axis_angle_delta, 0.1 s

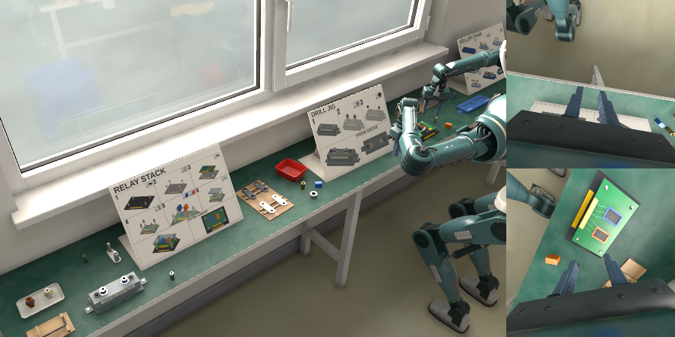R 453 -117 86, 1 1 -100, 70 71 1, 48. L 302 320 131, 0 0 -100, 6 100 0, 28. Base. Camera -556 1715 1229, 63 -48 -61, -61 -79 0

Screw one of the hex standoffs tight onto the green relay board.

right position: 0.5 -3.6 0.2; rotation: -0.02 -0.01 1.00 23.8; gripper: 2.8
left position: 0.0 0.0 0.0
base: 0.0 0.0 0.0
